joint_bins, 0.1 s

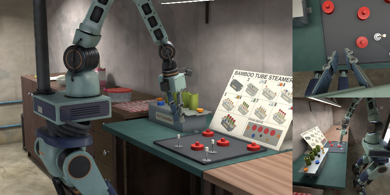R joints 58 21 28 136 -2 15 -39, 369 -165 902, 23 4 -97, 15 -99 -1, 23. Torso joints 373. Base. Camera -650 -1540 1283, 53 83 -17, 84 -54 -1

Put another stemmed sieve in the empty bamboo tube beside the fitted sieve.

129 133 125 128 126 124 126 42 128 128 128 128
